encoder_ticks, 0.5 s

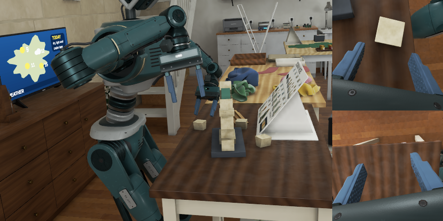R joints 118 89 -93 138 -87 107 -50, 304 -366 290, 19 -19 -96, -98 -14 -17, 66. L joints 52 91 -89 126 110 -52 -90, 231 264 60, -17 -57 -80, -96 29 0, 66. Torso joints 415. Base. Camera 522 -1350 522, -27 93 -26, 96 26 -7
3385,3065,995,3619,1059,3267,1475,66,2644,3083,1032,3485,3295,1454,1028,66,415,0,0,2048

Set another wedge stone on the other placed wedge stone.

3385,3064,995,3619,1059,3267,1475,66,2626,3049,1022,3511,3228,1495,1104,66,415,0,0,2048
